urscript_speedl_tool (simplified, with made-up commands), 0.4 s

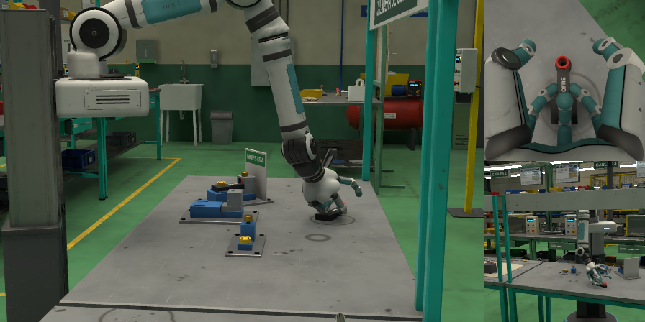R 248 410 1674, 43 73 53, 9 55 -83, 60, tips 0 -78 147, 74 -24 147, 10 13 146, 13 -17 93, -17 -6 147. Base. Camera 432, 0 16 99, 100 0 0

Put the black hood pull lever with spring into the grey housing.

speedl(in_tool([0.011, -0.038, -0.067, 0.00, 0.00, 0.00]), a=5)
rq_move(181)
set_thumb([0.000, 0.000, 0.000])
set_index([0.000, 0.000, 0.000])
set_middle([0.000, 0.000, 0.000])
set_ring([0.000, 0.000, 0.000])
set_little([0.000, 0.000, 0.000])
set_base([0.000, 0.000, 0.000])
